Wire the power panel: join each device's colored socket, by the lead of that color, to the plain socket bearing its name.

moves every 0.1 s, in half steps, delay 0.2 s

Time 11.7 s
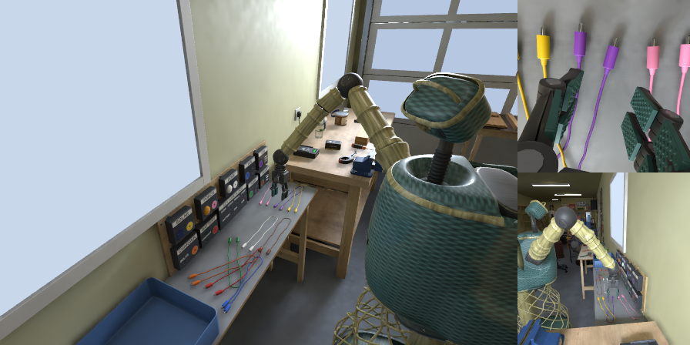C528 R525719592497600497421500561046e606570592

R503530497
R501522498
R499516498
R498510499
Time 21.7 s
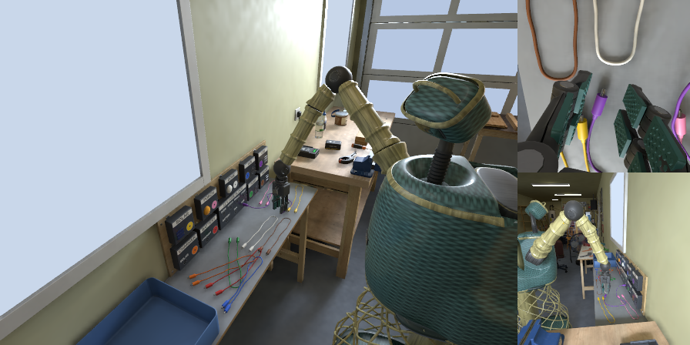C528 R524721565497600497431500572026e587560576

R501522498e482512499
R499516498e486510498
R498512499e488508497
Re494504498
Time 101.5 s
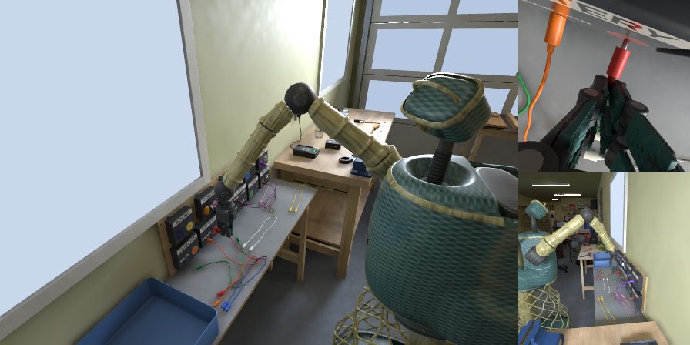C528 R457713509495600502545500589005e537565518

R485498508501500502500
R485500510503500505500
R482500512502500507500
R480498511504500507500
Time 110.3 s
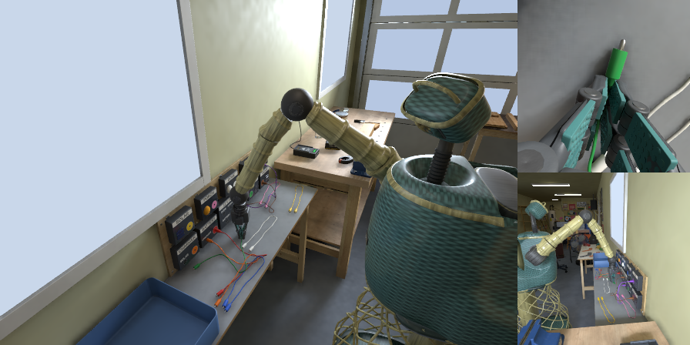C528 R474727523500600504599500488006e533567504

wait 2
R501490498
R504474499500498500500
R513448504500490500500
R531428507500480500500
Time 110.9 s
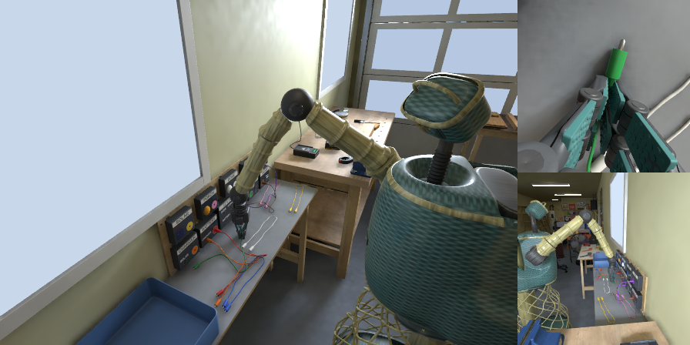C528 R474727523500600504599500488006e533566504

R555426517500464500500
R579436530498450499500
R588452549498440499500
R583466568501438498500
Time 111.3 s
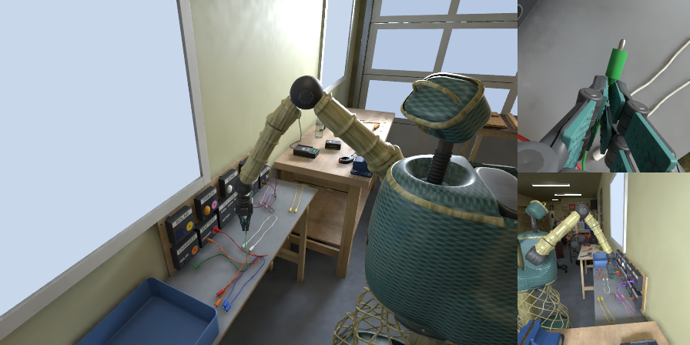C528 R481714525499600505600501503006e543555506

R566478585501436498500e570476608
R549482594501434498500
R521482603500436500500
R494482606500438500500
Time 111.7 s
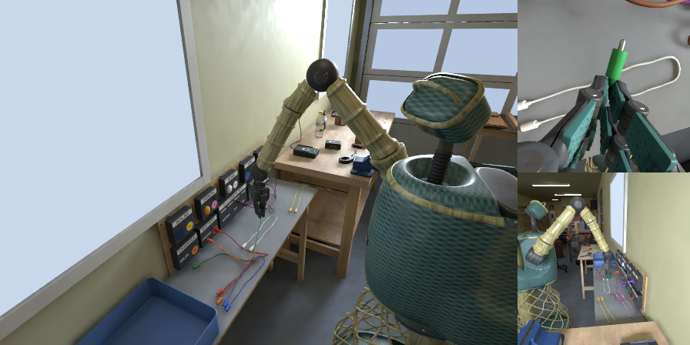C528 R498705538498600504588500547006e559545526

R470488593500448500500
R460496576502460501500
R463502550502476501500
R475504524
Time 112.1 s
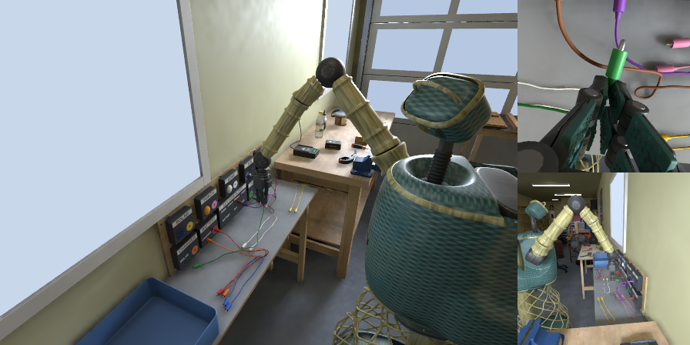C528 R498702560497600502559501581006e571549551

R488502505
hold
hold
R500500500
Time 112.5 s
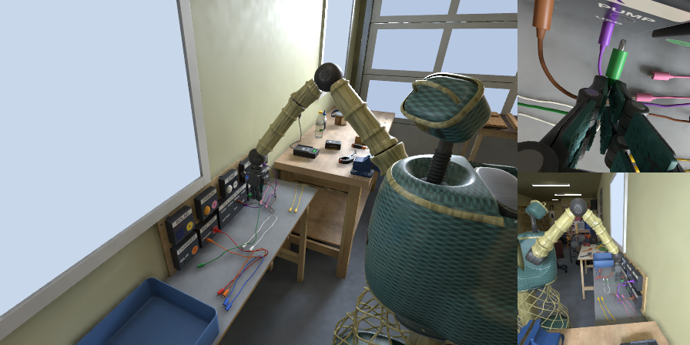C528 R493703567497600502550500587006e571553557

hold
hold
hold
R494500498500498500500
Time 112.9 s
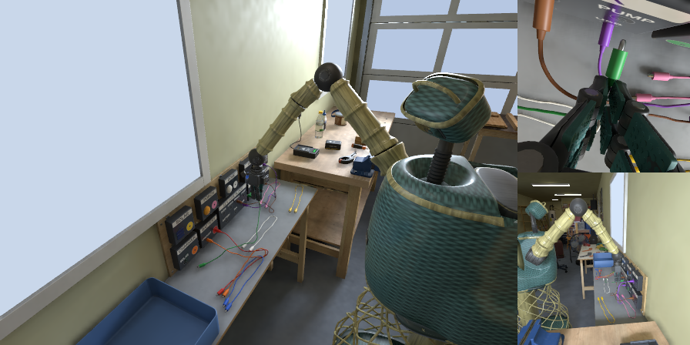C528 R493703567496600502550500586006e571553557

R490500499500496500500
R488500499
R490500499500498500500
R491500502e499510510
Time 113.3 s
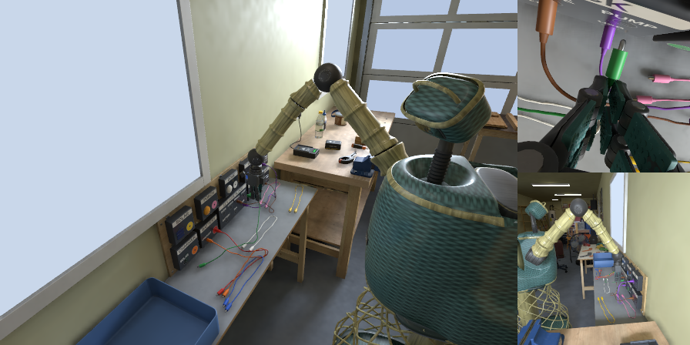C528 R492703567496600502549500587006e570554557

R491500504e499510510
R488500505
R488500505
R488500505
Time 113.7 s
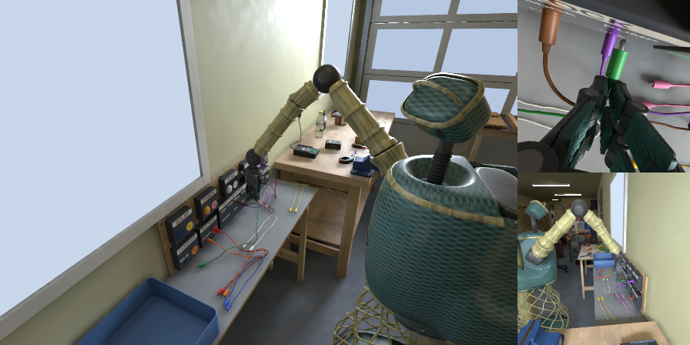C528 R490703568496600502548500587006e570555558

R488500505
R486500506
R485500508501500504500
R483500508503500505500
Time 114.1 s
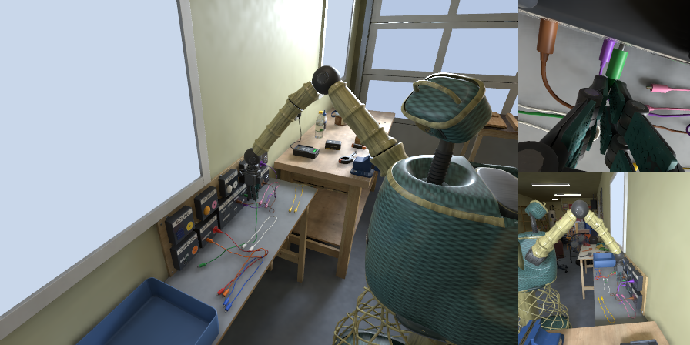C528 R488703568497600502549500587005e569557559

R485500508505500505500
R486498506503500505500
hold
hold
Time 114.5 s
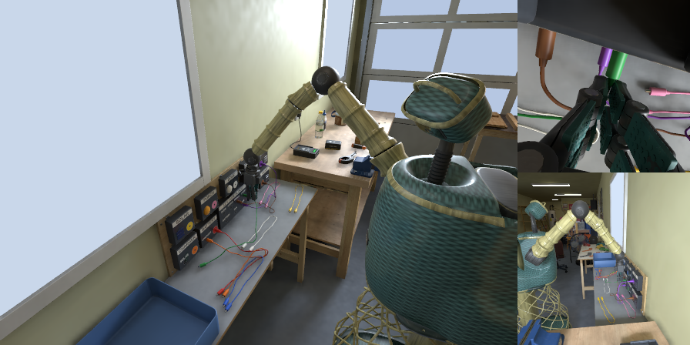C528 R487703569496600502548500588005e568557558

R495498503501500502500
R502498499500500500500
R504498499
R504498499499500498510
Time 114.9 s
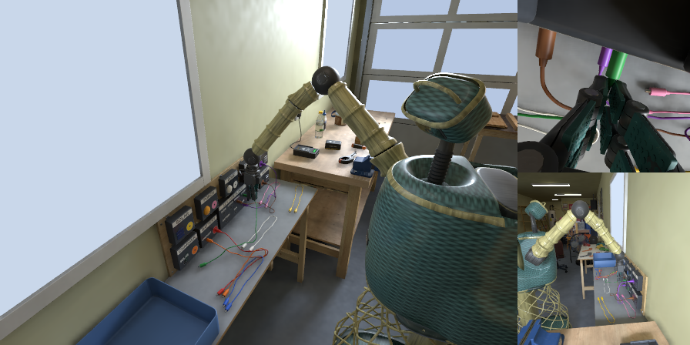C528 R487703569496600502548500588005e569557559

R502498499
R501498498
hold
hold
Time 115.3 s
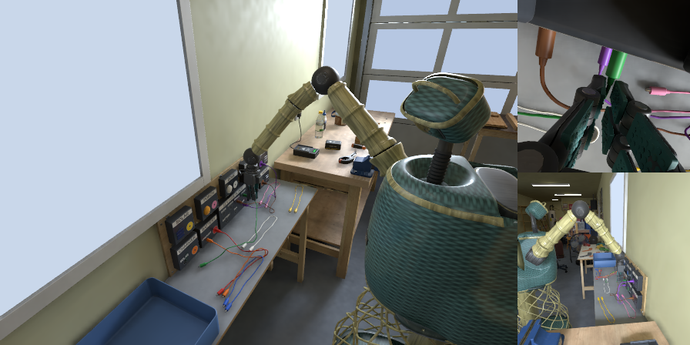C528 R487703569497600501548500588016e569557559

hold
R500500500
hold
hold
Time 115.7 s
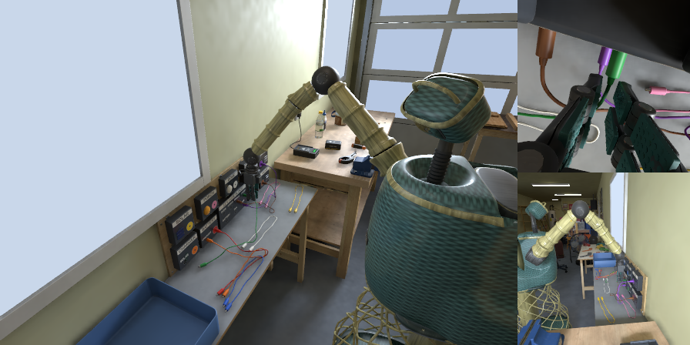C528 R487703569497600501548500588016e569557559

R507490491
R510480480
R500476454
R485480425500500500540
R468494404e464488442
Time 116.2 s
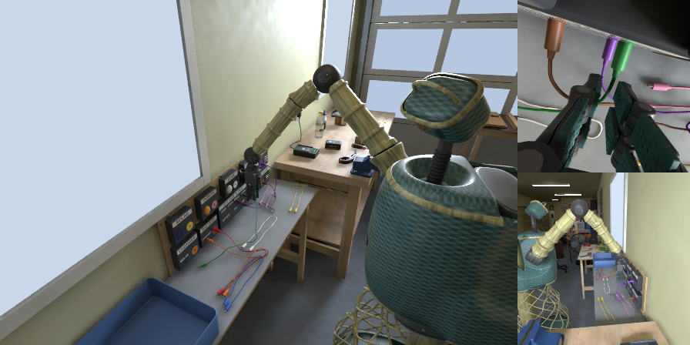C528 R488701566497600501548500587016e570555558

R453504394e449498436
R449508391e444504433
R449508391500498500500e448508434
R451506393500490500500e455510444
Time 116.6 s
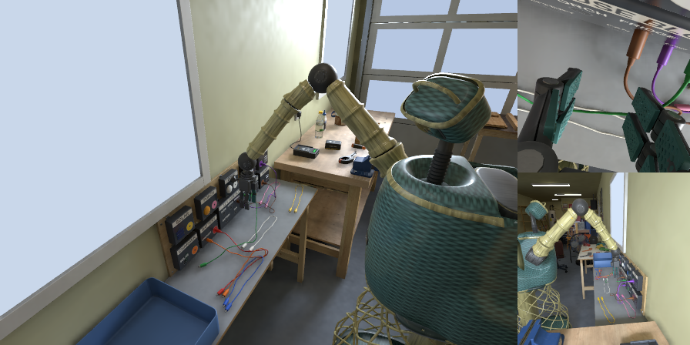C528 R481700546497600502548500587056e563552546

R453502400499480502500e460514456
R453502406499468502500e465516468
R454502411498458501500
R454504413498452501500
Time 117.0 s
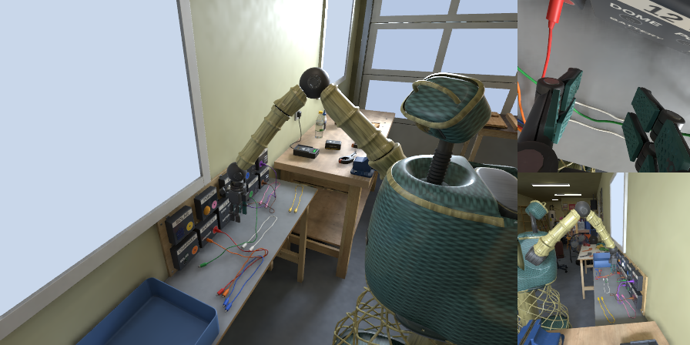C528 R470701524497600502539499592056e553554533

R451506416499450502500
R449512413500448500500
R449518415500448500500
R448528417498450501500e454556487
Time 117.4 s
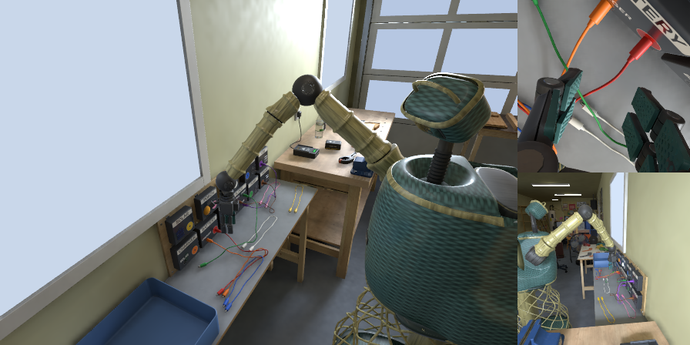C528 R460702505496600501504499600056e545560528

R448536419498454501500e452562487
R453542431499464502500e453560481
R460544441499472502500
R477538463499484502500
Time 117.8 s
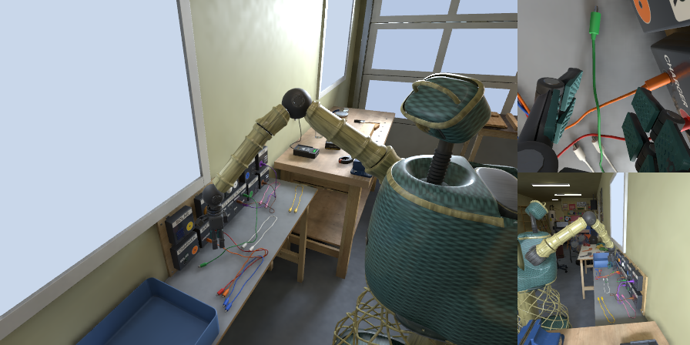C528 R448708487497600499469500595056e535571524

R490528483
R497514495
hold
hold
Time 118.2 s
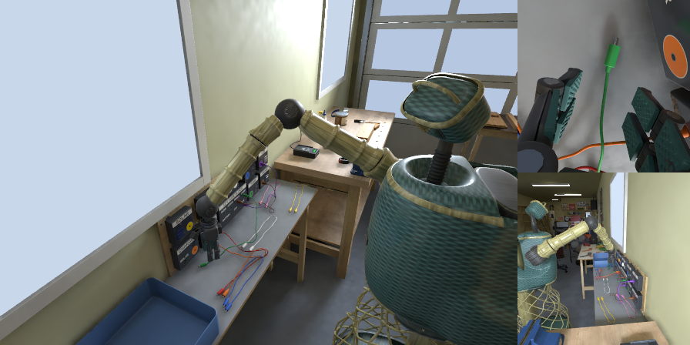C528 R444716480496600499460500591056e528580520

hold
R500516500498500499462
R498532499
R498542499500498500500
R499538498
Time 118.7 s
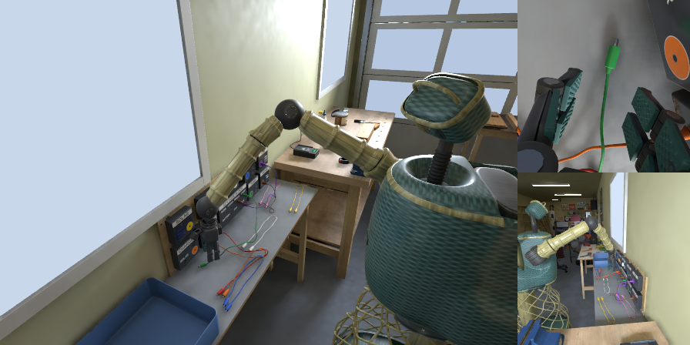C528 R444717480496600498460500592056e528581520

R501530498
R500522500
R500514500
R501510498
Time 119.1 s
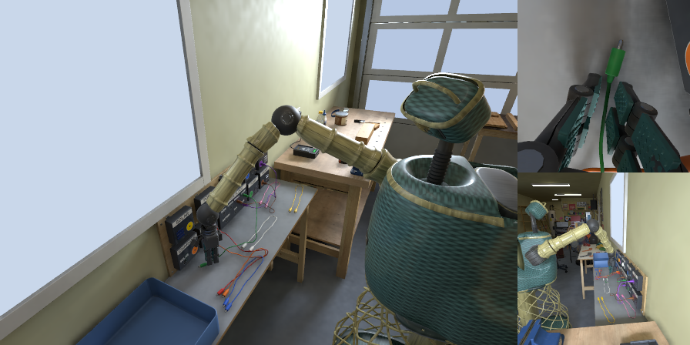C528 R443725480496600498459500591018e525586519

R501506498
hold
hold
R500504500498500499482
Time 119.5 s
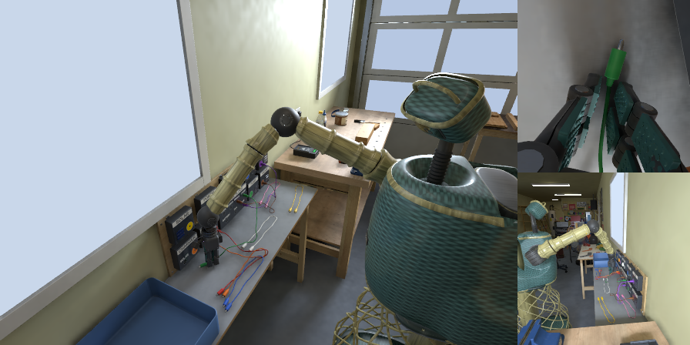C528 R443727480496600498459500591018e524587518

hold
hold
hold
hold
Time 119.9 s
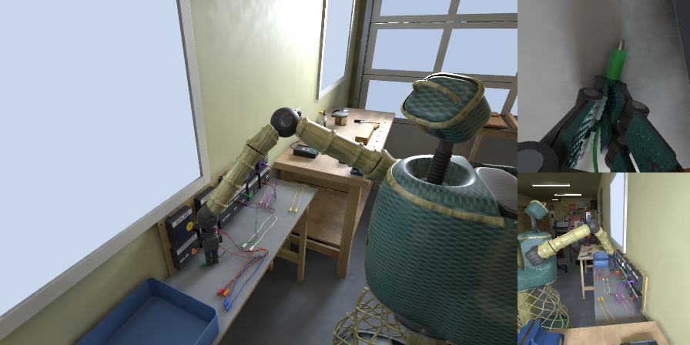C528 R443727480497600498459500591005e524588519

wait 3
R502486499
R506466502
R515434506
R528410510e542432522
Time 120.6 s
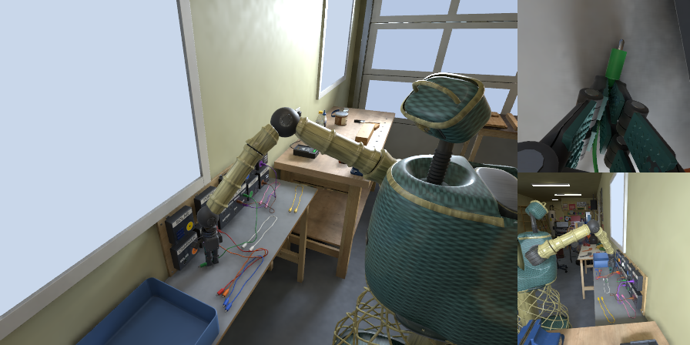C528 R443727480497600498459501591005e524587519

R545392517e558418531
R558384522e571410536
R569386529e583408539
R577390536e588412543
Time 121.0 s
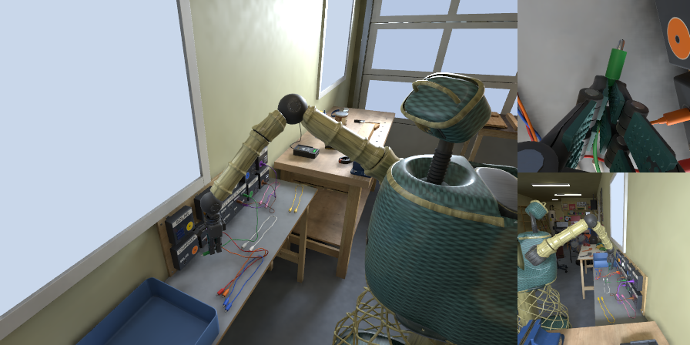C528 R449709482496600498459500591005e533573523

R584402548e594422551
R587412559501500498500e599432556
R591424569501502498500e604440560
R593434576501504498500e608446561
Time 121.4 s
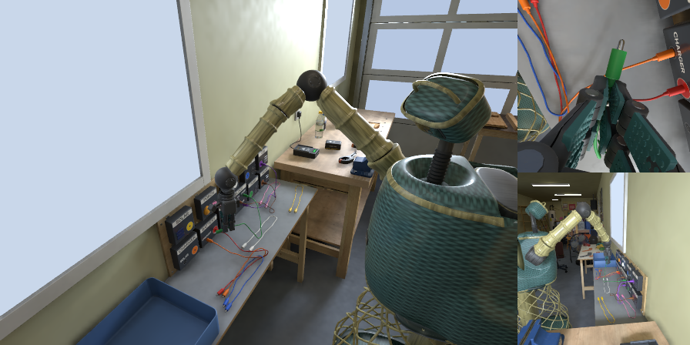C528 R465686490495600498459500591005e552554532

R596446580501512498500e608452553
R597456585501522498500e610456545
R591472590501528498500e601466538
R584488596501532498500e590476535
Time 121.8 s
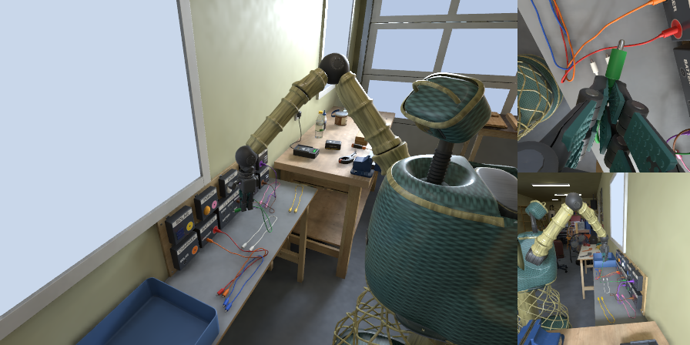C528 R485672505495600498463500593005e576542544

R569508602503534497500e569486529
R556528607502536499500
R538546604501538498500
R526558603502540499500
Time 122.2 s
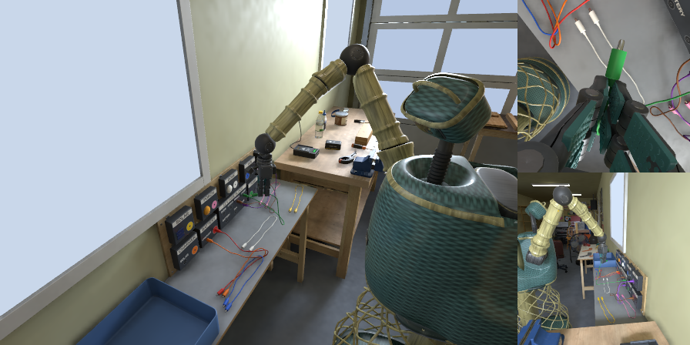C528 R503669526495600499485501599005e595536552

R512572601502538499500e475520516
R502578598502538501500e463530521
R496584596502538501500e452538522
R494584596502536501500e448542523
